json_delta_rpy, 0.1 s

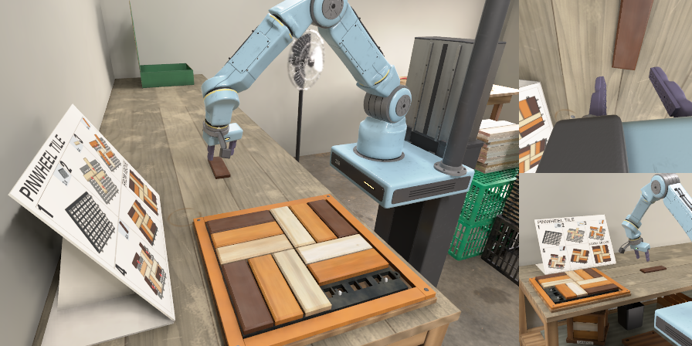R 629 -6 941, 10 -33 -94, -96 -29 0, 56. Base. Camera 777 847 1304, -29 -85 -44, -95 32 0

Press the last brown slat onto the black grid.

{"arm": {"position": {"x": -0.7, "y": -16.1, "z": -8.5}, "rotation": {"roll": -0.3, "pitch": 0.4, "yaw": -4.4}}}
